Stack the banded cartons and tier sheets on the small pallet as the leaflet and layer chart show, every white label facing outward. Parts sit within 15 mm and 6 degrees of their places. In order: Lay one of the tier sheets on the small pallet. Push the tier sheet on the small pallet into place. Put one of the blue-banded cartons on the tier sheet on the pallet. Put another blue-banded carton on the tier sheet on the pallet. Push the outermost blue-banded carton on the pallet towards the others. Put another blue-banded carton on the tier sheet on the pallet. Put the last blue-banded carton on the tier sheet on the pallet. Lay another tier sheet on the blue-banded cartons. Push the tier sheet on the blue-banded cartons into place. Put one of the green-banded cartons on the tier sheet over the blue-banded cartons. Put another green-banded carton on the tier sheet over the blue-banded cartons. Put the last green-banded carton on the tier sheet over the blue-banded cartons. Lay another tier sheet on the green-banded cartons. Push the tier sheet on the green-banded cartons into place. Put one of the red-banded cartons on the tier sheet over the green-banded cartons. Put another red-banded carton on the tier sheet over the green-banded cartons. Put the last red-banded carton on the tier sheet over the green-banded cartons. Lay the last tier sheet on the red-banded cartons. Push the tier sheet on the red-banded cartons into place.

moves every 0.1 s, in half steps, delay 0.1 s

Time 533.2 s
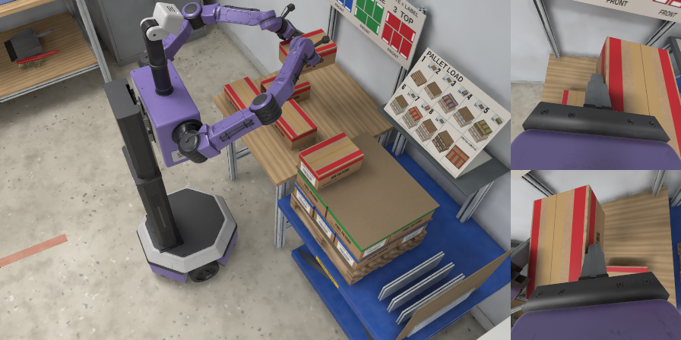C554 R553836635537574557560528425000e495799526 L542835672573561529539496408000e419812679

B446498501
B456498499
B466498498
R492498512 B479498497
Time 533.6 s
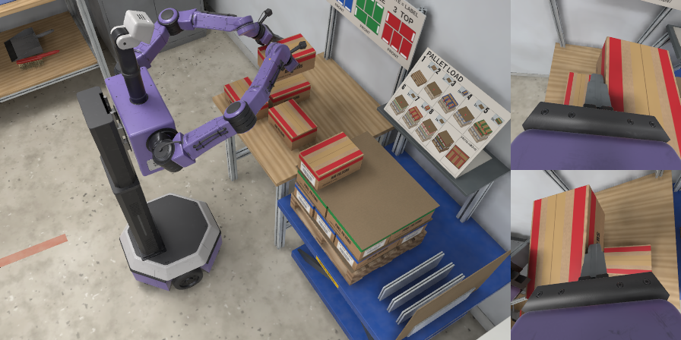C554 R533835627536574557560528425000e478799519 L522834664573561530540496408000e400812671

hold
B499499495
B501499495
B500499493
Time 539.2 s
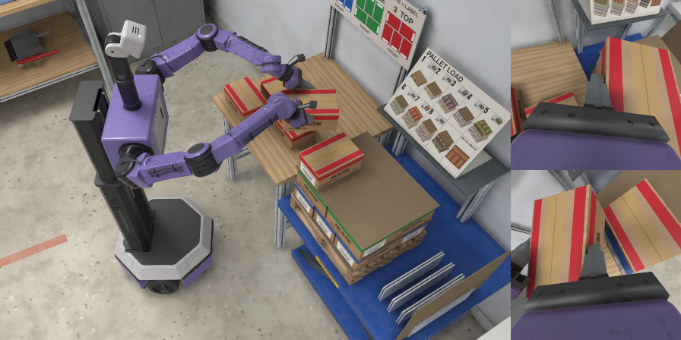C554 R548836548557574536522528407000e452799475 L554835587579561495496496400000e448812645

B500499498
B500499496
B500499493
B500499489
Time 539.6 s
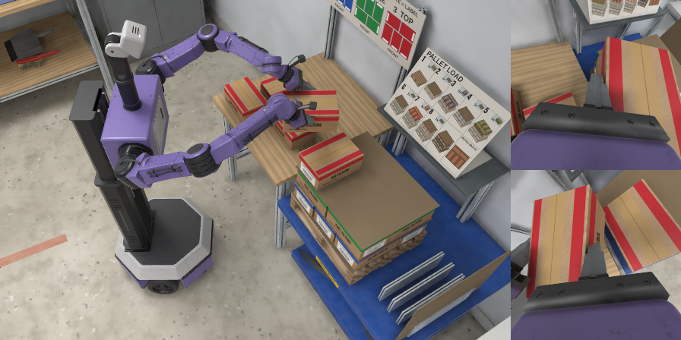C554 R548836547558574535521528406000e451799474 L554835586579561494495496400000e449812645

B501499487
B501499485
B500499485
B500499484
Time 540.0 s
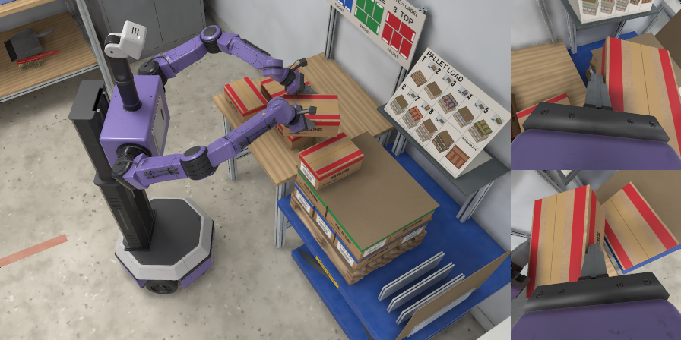C554 R548836540559574533517528406000e449799471 L556835578578561491491496400000e453812641

B500499482
B500499482
B500499483
B500499483
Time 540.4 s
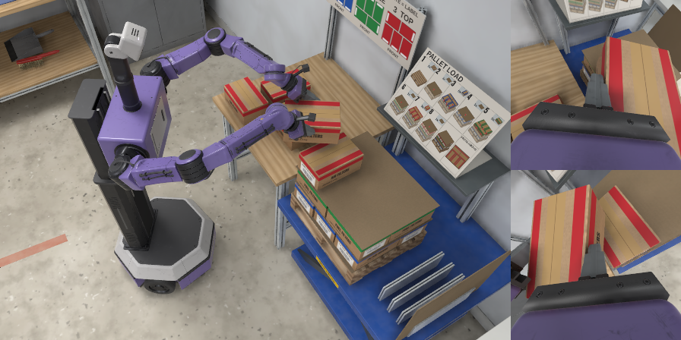C554 R547836532560574530513528405000e445799467 L557835569578561487487496401000e458812637

B500499485
B500499487
B500499489
B500499492
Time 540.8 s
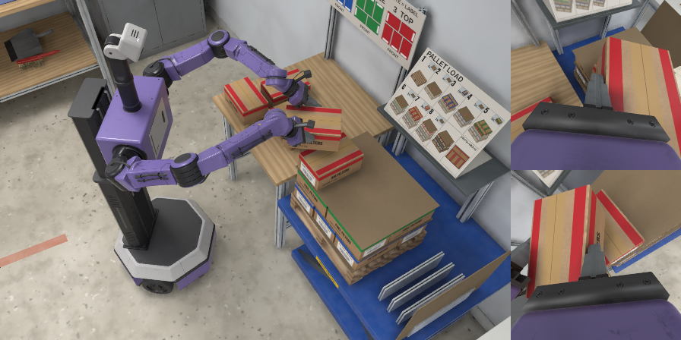C554 R547836525562574528509528404000e442799464 L557835562577561484483496402000e461812634

B500499495
hold
B500499498
B500499496
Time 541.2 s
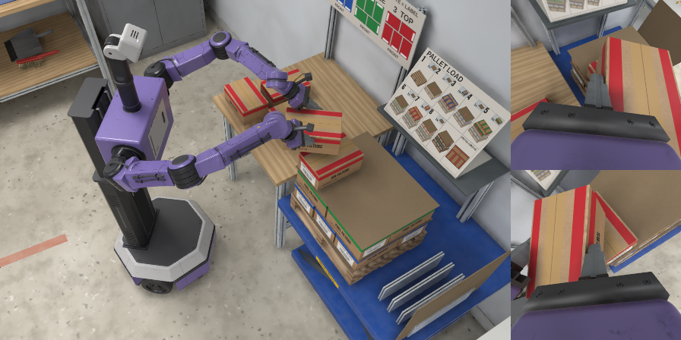C554 R546836522562574527508528404000e441799463 L558835559577561483481496402000e462812633

B500499493
B500499490
B500499488
B500499486
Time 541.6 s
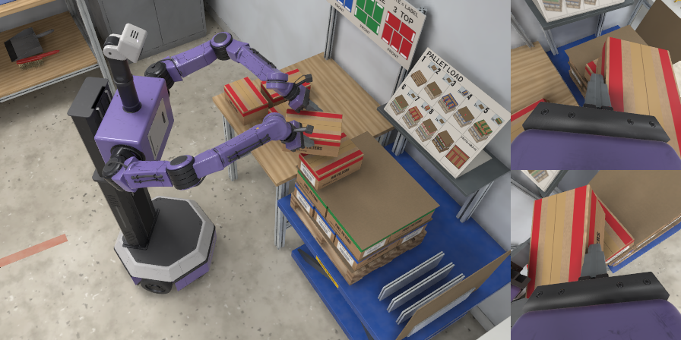C554 R545836518563574525506528404000e438799461 L558835555577561481479496402000e464812630

B500499485
B500499483
B500499482
B500499482
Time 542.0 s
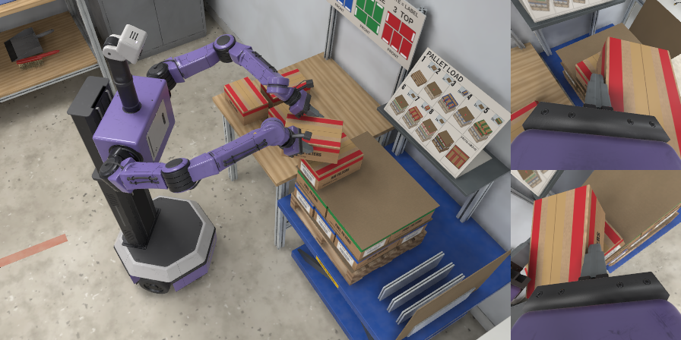C554 R544836511564574522501528404000e434799458 L558835547576561478475496403000e468812626

B500499483
B500499484
B500499485
B500499486
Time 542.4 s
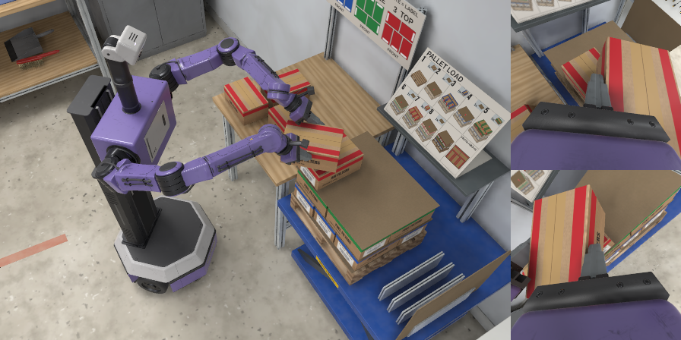C554 R542836502565574519497528404000e430799455 L557835538575561474470496405000e471812621

B500499488
B500499491
B500499494
hold
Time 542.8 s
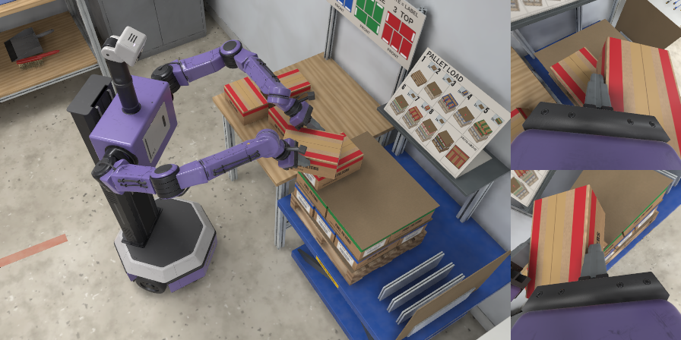C554 R540836497565574517494528404000e427799454 L557835532574561472467496406000e473812618

B500499497
B500499495
B500499490
B500499487
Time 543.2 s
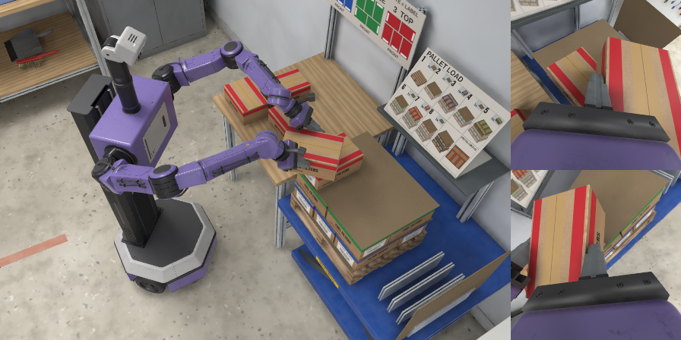C554 R540836495565574516492528404000e426799453 L557835530573561471466496406000e474812617

B500499486
B499499489
B499499493
B502499497
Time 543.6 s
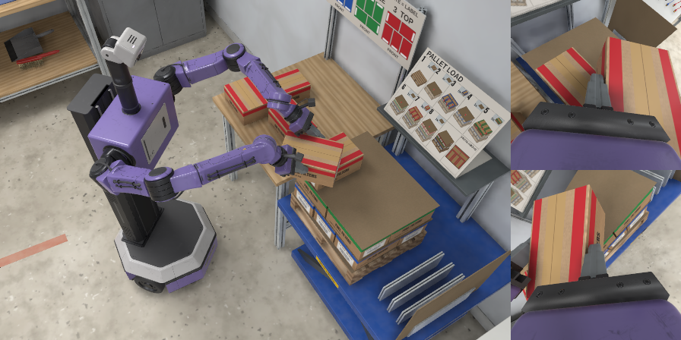C554 R538836489566574514489528405000e423799451 L556835523572561469463497407000e476812614

B511499499
B522499502
B533499508
B543500515
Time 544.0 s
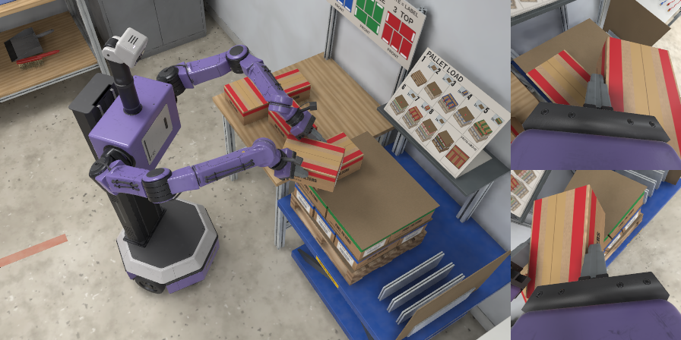C554 R540835482567574512486528405000e427799447 L560834515572561466460496409000e486812607

B553501516
B560501515
B566502513
B570502511
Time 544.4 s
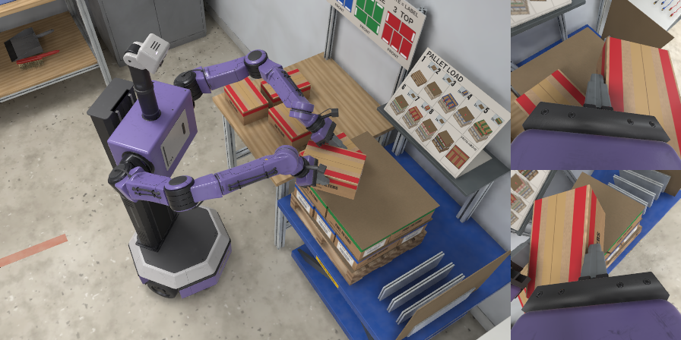C554 R562835475566574512487528405000e450799439 L581835509572561467460496408000e507812600

B572503509
B572503507
B570503505
B565503502
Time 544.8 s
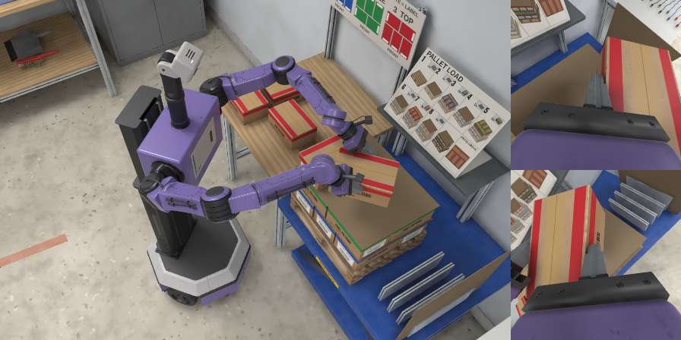C554 R590836467566574514488528405000e478799430 L609835501572562468462496408000e534812591

B559503500
B552503499
B543502497
B532502496
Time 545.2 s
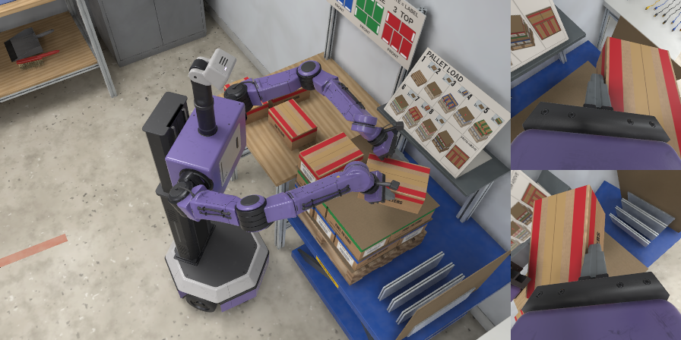C554 R613836460566574514489528405000e500799423 L632835495572562468463496407000e554812585

B521502495
B510502496
hold
hold
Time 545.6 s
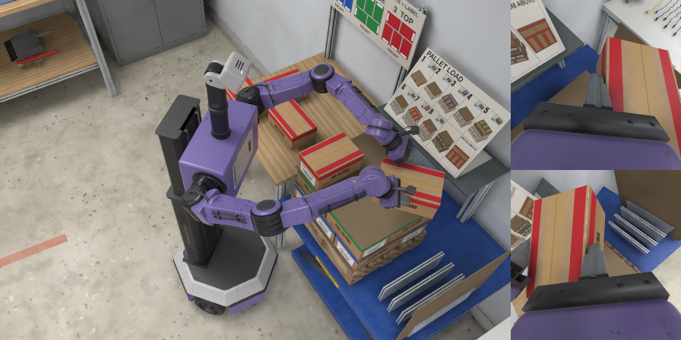C554 R620836456566574513488528405000e504799420 L639835490572562468462496408000e560812582

hold
hold
hold
hold
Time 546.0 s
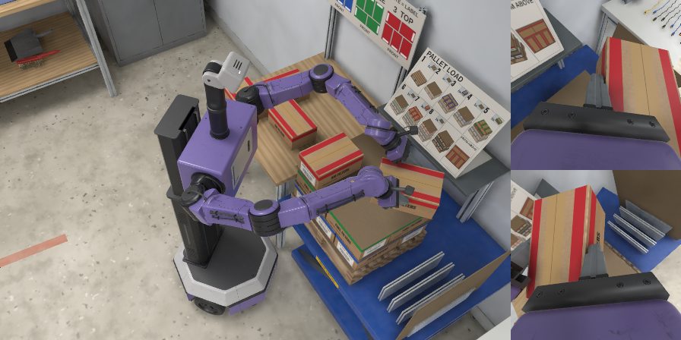C554 R619836456566574513488528405000e504799420 L638835490572561468462496408000e559812582

hold
hold
hold
hold
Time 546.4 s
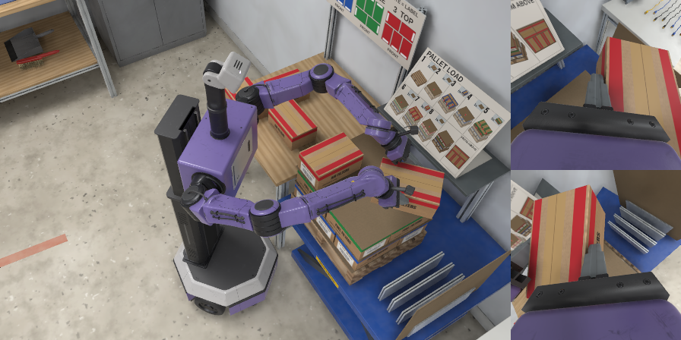C554 R619836457566574513488528405000e504799421 L638835491572561468462496408000e559812582

B500500500
hold
hold
R498494520503500497500 L492498490500504500500
R497496525503502497500 L494498492500510500500
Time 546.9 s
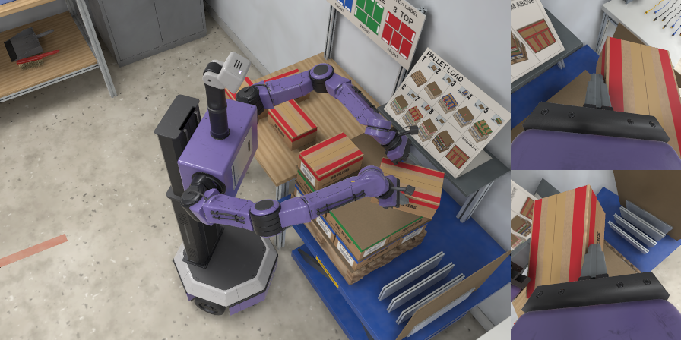C554 R619836457566574513488528405000e504799421 L638835491572561468462496408000e559812582

R493494535505510496500 L499498498500518500500
R489494546507516497500 L503498503498526501500
R483494559507526497500 L508498508498534501500
R481494569508532494500 L509498511498542501500
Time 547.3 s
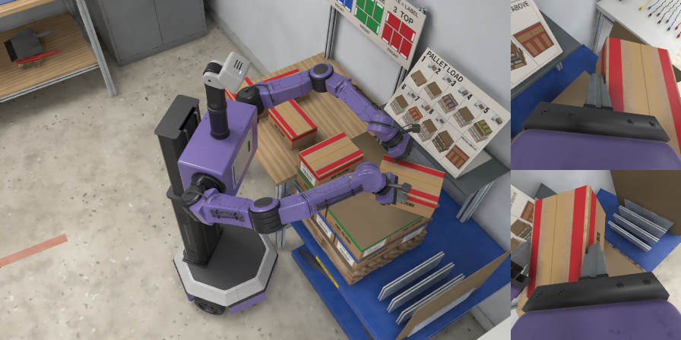C554 R618836461568573508478530407000e503796423 L640835493568562459451496413000e559814586

R480496576508536492500 L510498513500546500500
R480494578508538492500 L509498511500548500500
R481494579508538492500 L508496510500548500500
R483494579506538493500 L506498508498548501500
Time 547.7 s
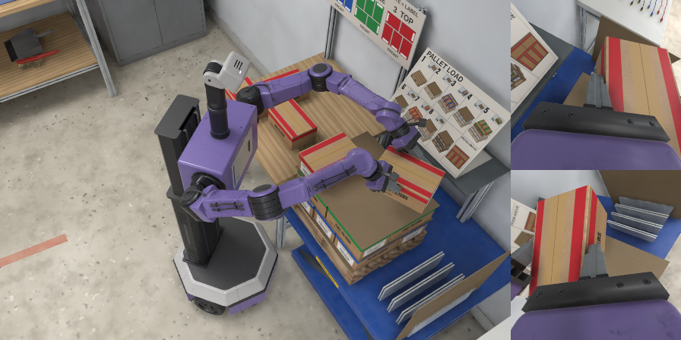C554 R614836472570572495459534415000e504790432 L643835497555562444431497428000e559818590

R487498577505536491500 L505500507498548501500
R491504571505534491500 L502506506498546501500
R499516559505528491500 L504518500498538501500
R508530544503520492500 L507534495500530500500
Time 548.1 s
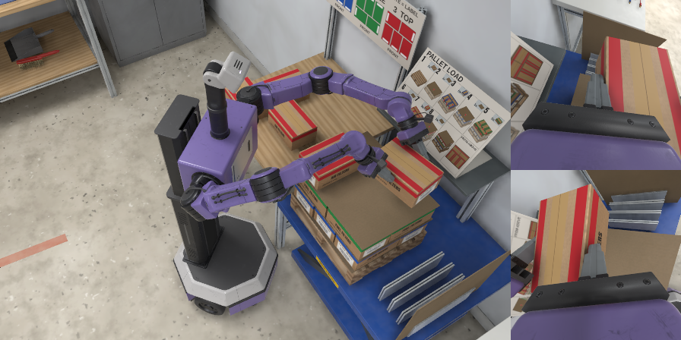C554 R611837482569570482443537427000e505787444 L646836500540561432415496447000e560822588

R518548527501512493500 L510552487
R525564513 L511566485500512500500
R528566504 L512570482
R528560499 L508566484
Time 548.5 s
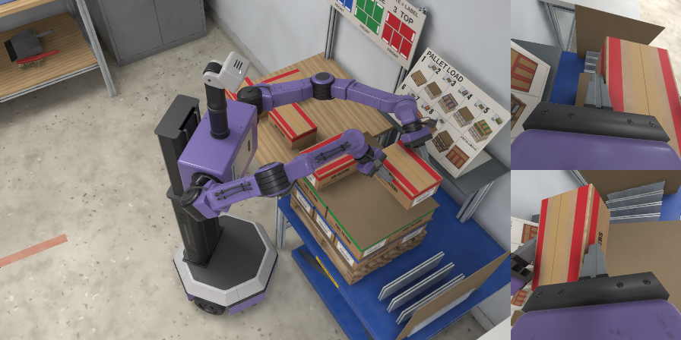C554 R614847485568569477439538431000e509792449 L649846499535561429411497454000e561826584

R522544500 L504550483
R518528501 L498534486
R510512504 L493516488
R509502505
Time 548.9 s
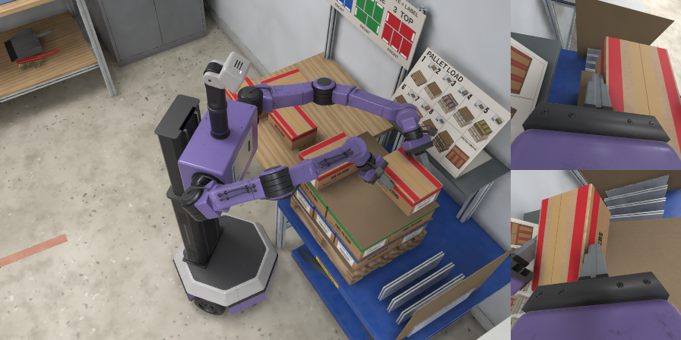C554 R616854484568569477439538431000e512796450 L652853499535561429411497454000e562830582

hold
hold
hold
R507504506 L488510488
R507516506500500496500 L488522486
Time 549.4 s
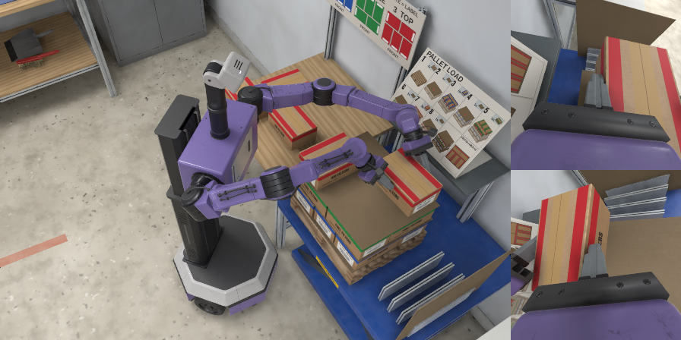C554 R616855484569569477439538431000e512796450 L652854499535561429411497454000e562830582

R505534507 L488540486501504502500
R507546506 L488550486
R507548506 L488554488
R506544504 L488548488
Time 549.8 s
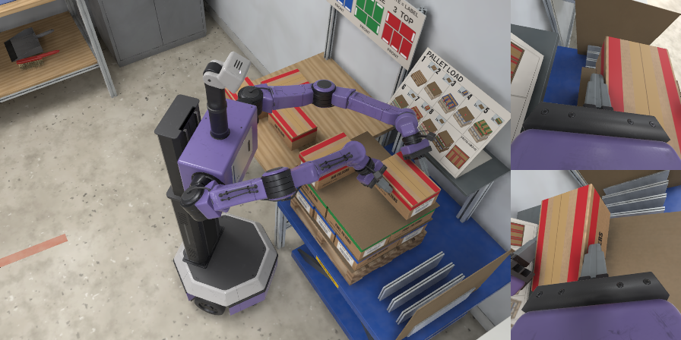C554 R616862484568569477438538431000e513799450 L652861499534561429411497455000e562833582

R506534504 L486538488
R506526504 L486530488
R507516506 L486522488
R506510504e501502508 L489516489
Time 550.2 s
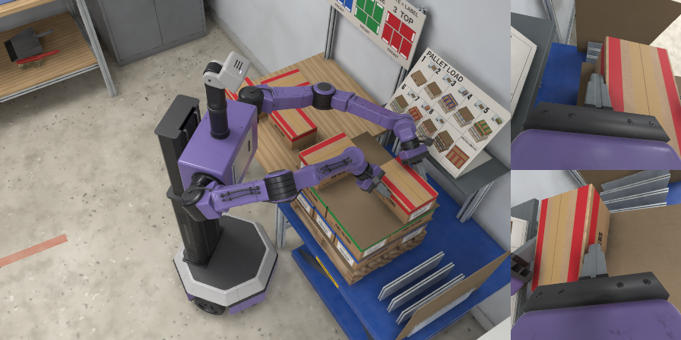C554 R616868484568569477438538431000e515801450 L652867499534561429411497455000e562836582

R500502500e498494501 L500508494
R493500499501498497500 L506502500
R492500497 L509492501
L507478501
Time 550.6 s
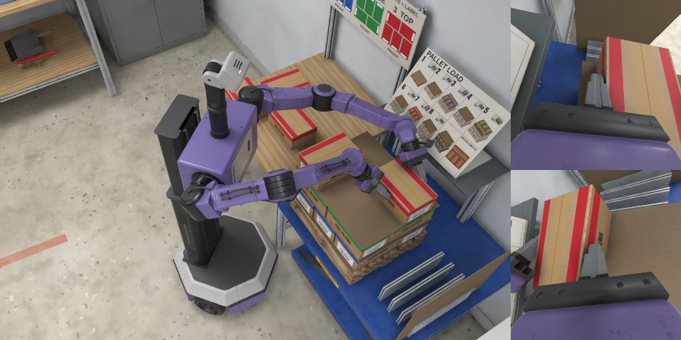C554 R615869484569569477439539431000e514800450 L653868499533562428410496456000e562836580

R499500498 L505454502
R503498503 L503436503
R512500508 L503432501
R521500513 L500440500
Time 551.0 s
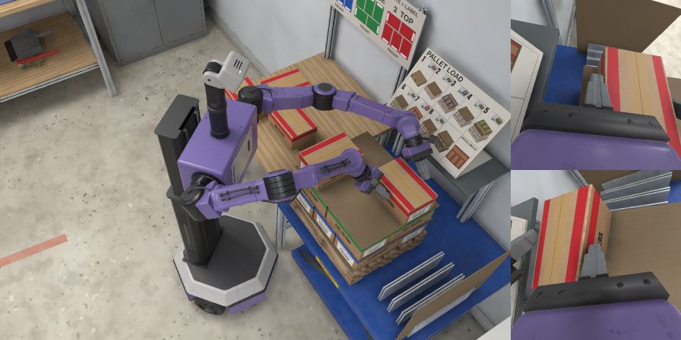C554 R616869484569568478439539431000e514801450 L653859499533561428410496456000e562832579

R531500517 L500456500
R534500520 L503466501
R531500517 L503476501
R522500512 L501482502
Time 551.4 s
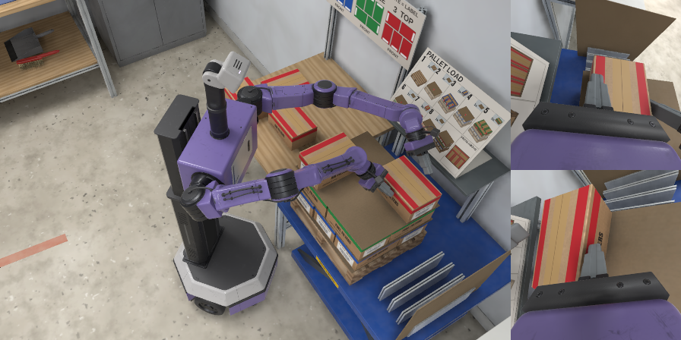C554 R620869487569569477439539431000e516804454 L654853499533561428410496456000e562829578

R513500505
R506500504 L500496500
hold
hold
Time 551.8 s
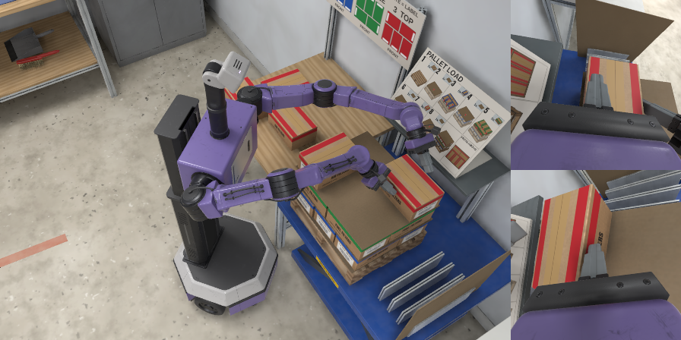C554 R622869488569568477439539431000e517807456 L654851499533562428410496456000e562828578

hold
R499500498
R497498497
R494490496
R494478496
R492458497
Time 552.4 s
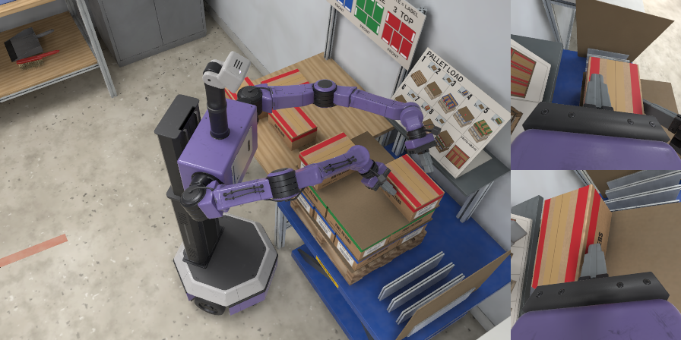C554 R622868488569568478439539431000e516806455 L654852499533561428410496456000e562828578

R491438499 L498498501
R486424504503498501500 L493496514501498502500
R479422513505496502500 L486494530503496503500
R466438532509490505500 L474492558505494507500
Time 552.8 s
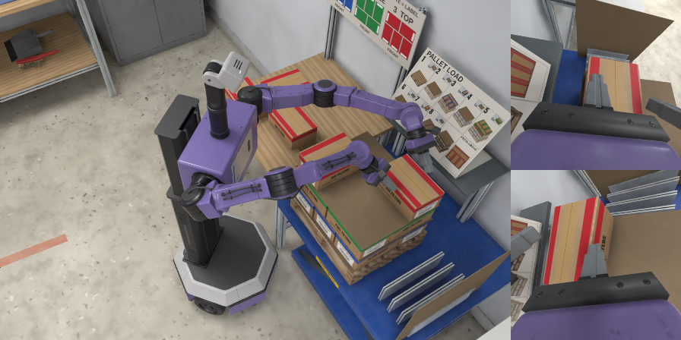C554 R620858488569569478439540431000e514800453 L653851500533562429411496455000e562828581

R455458547512488508500 L460494582508490510500
R446478562515484511500 L449496606511488511500
R440490568516482513500 L442500620512486514500
R437498572517480515500 L438500626512486514500
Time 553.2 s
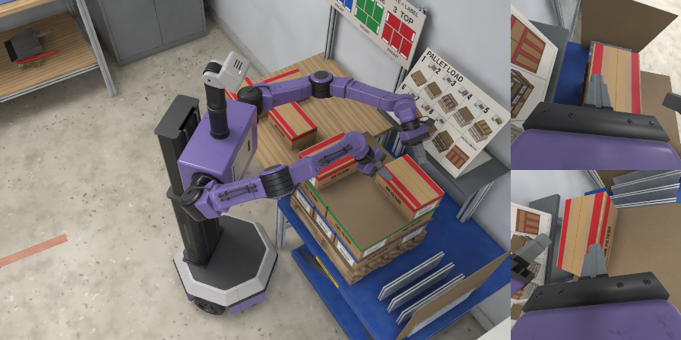C554 R613851495568573488443542430000e511795450 L647850514534567434414495450000e557826597

R435500573517480515500 L436500626513486516500
R438500574519480514500e492490486 L433502625513484516500
R439500571519480514500 L432500624512484519500
R445500566516482513500 L437502615511486517500
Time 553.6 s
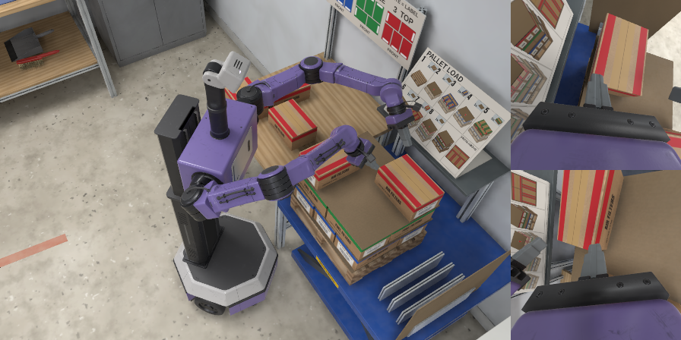C554 R603851508562578503448545428000e510793447 L637850535534574442419492442000e548825614

R450500558514484514500 L445500601509488516500
R464502543509488511500 L458500576507492512500
R475500528508490508500 L471502551506494508500
R488500514 L483500527
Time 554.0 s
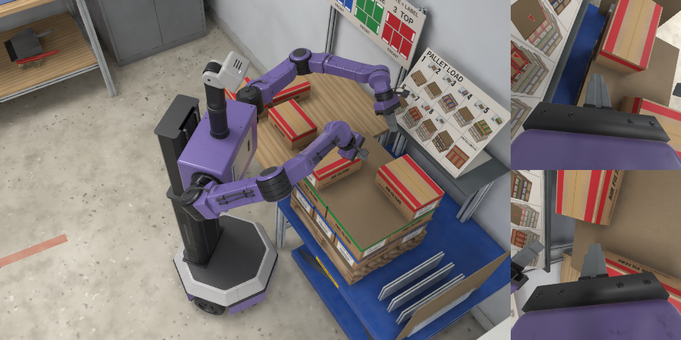C554 R595851517556582514451547427000e510793446 L628850551532579448424488436000e540825623

hold
R498500501 L496500502501500502500
L500500500
hold
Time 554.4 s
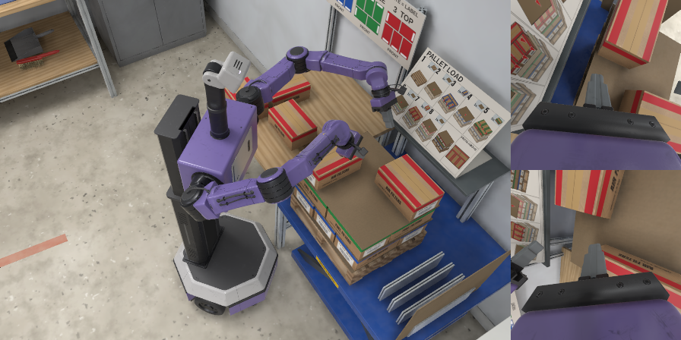C554 R594851518555582516452547426000e510794445 L627850553532580449425488435000e539825624

hold
B500500502
B500500509
R500500500 B500500520
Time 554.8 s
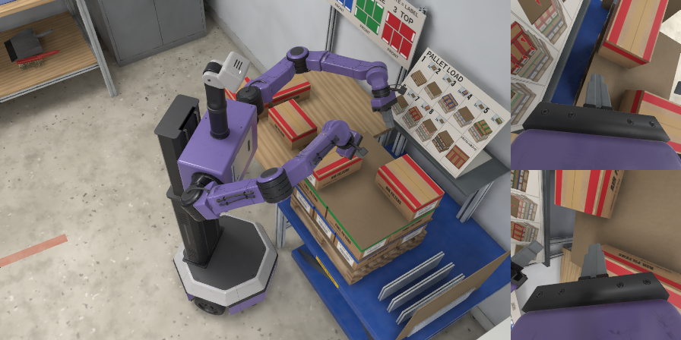C554 R594851519555582517452547426000e511794446 L627850553532580449425488435000e539824624

L499500503 B500500532
R500500504 B500500542
L498500505 B500500551
R499500503 B500500559
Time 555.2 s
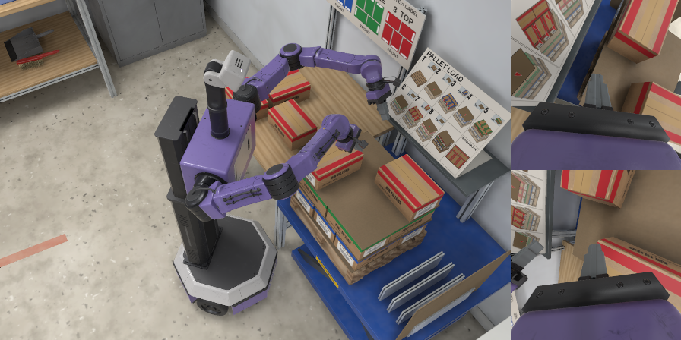C554 R593851532553582522459547422000e518794453 L623851570536580452432488428000e526825633

R499500503 B500500567
L499498503 B500500574
B500500579
B500500583
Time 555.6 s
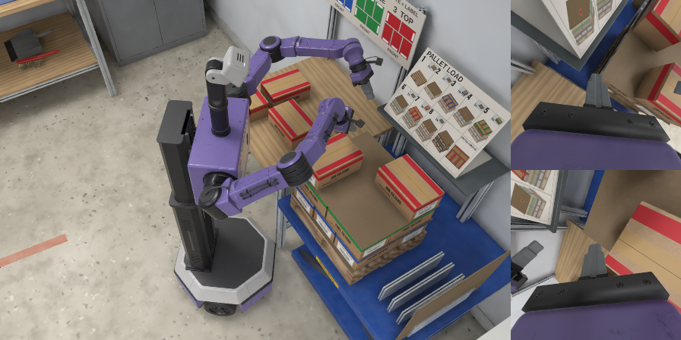C554 R588851559548582532475547415000e530794468 L609851602545580460447488416000e502825646

B500500585
B500500586
B500500585
B499500584
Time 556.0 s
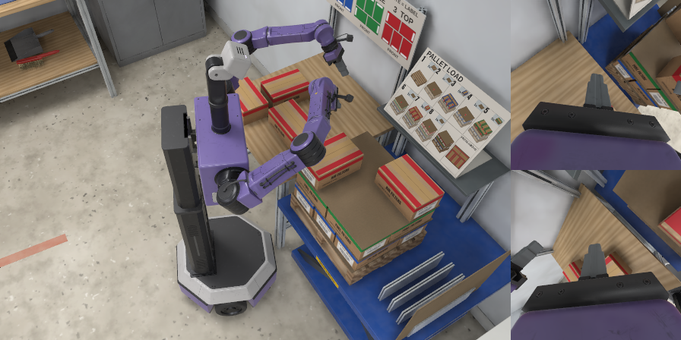C554 R574851591539582542496547412000e540794488 L585850637553580472468488406000e470825654

B499500580
B500500576
B500500570
B500500562
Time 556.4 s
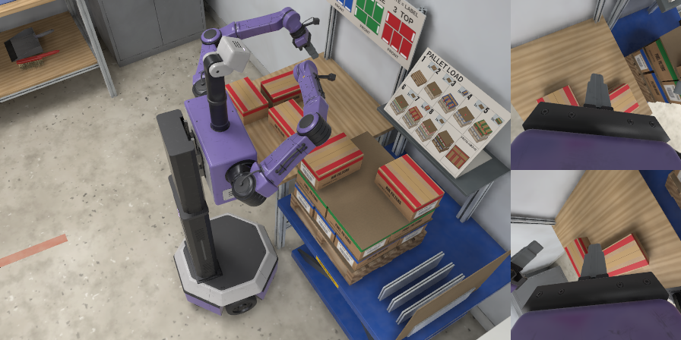C554 R555851616529582550516547413000e545794508 L555850664558580484490488401000e440825654

B500500553
L501500497 B500500544
L503500497 B500500535
R503500497 B500500525
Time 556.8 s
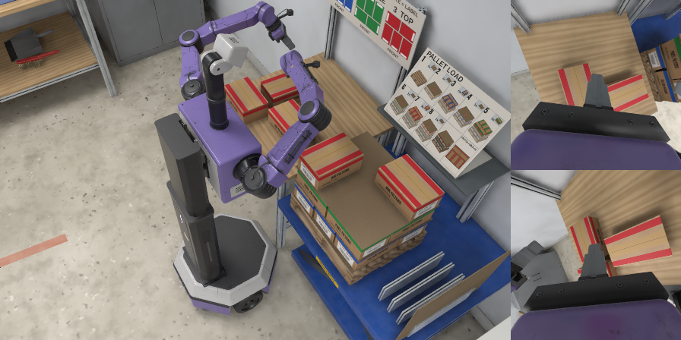C554 R540851630521582553528547416000e545794520 L533850677560580493505488401000e422825651

B500500514
R505500496 L506500498
hold
hold
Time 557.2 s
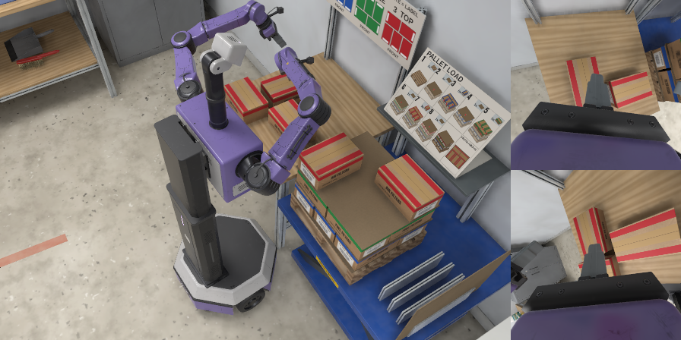C554 R536851633519582554531547418000e546794522 L527850680560580495508488401000e419825651

hold
hold
R491500499499498503500 L487500501499498503500
R480500498500496504500 L471500503497496503500
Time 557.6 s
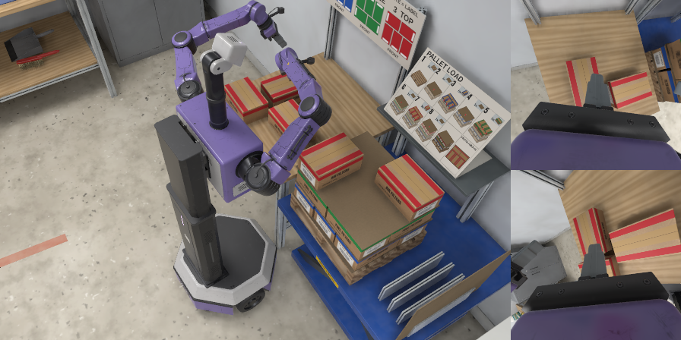C554 R536851632519582554531547418000e546794522 L528851680560580495508488401000e419824651

R460500497498492510500 L440500508497492508500
R438500496497486514500 L410500514494490511500
R419500497495482519500 L381498517494486516500
R405500496494478522500 L362500518490484517500
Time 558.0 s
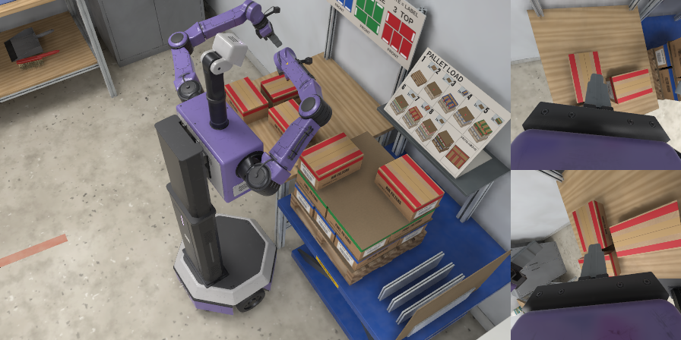C554 R529851632512583554533548419000e546795522 L518851681557582496513486402000e411825649

R402500498493478525500 L354500518488482518500
R402500498491478525500 L350502519486480519500
R404502499490478524500 L353504516486480519500
R409506499492478523500 L357508516486482519500
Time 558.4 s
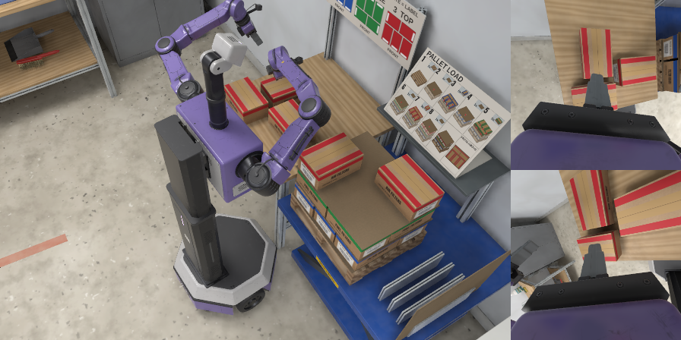C554 R515851632496586551536549421000e546797525 L497851684550587496523482404000e401827645

R422522500492482518500 L377524512487484516500
R439544499494486516500 L402544508490488513500
R461572501496490510500 L437572505493492509500
R480594500 L465596504
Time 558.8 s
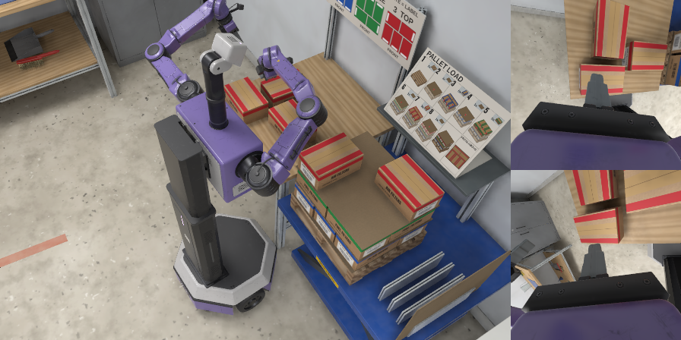C554 R500856632480587545539550422000e544804530 L474855687542591495535478409000e389832638

R494612500 L486612502
R499618498 L496620500
R499622498e502550516 L499622498
R499620498 L499620498
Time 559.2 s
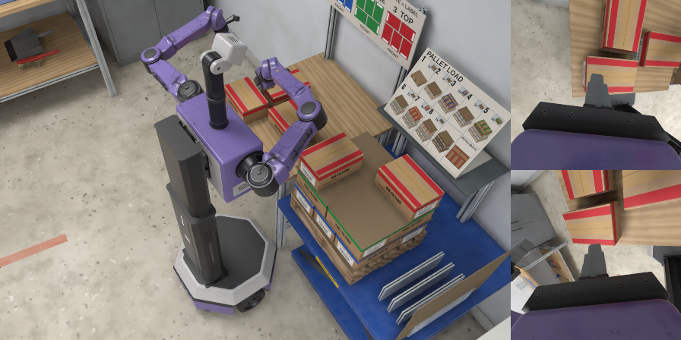C554 R499874632477587545539550423000e546813532 L471873687540591494536478409000e386834635

R500614500 L499612498
R502600499 L497600499
R502576499 L500576500
R499552498 L500552500
